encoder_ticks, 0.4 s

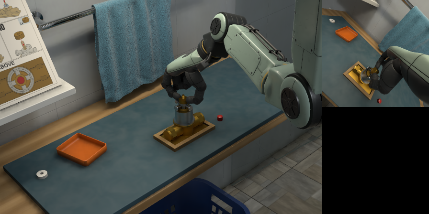R joints 41 -9 105 21 -66 -37, 446 -204 120, 0 0 -100, 99 -12 0, 9, tips 22 36 129, 24 74 131, 8 54 76, -13 52 67. Torso joints 786. Camera -98 792 814, 45 -72 -53, -87 -50 -6
2510,1950,3246,2290,1297,1627,9,22,36,129,24,74,131,8,54,76,-13,52,67,786

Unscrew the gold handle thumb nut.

2565,2041,3153,2436,1108,1263,0,25,47,125,26,63,126,8,54,76,-13,52,67,786
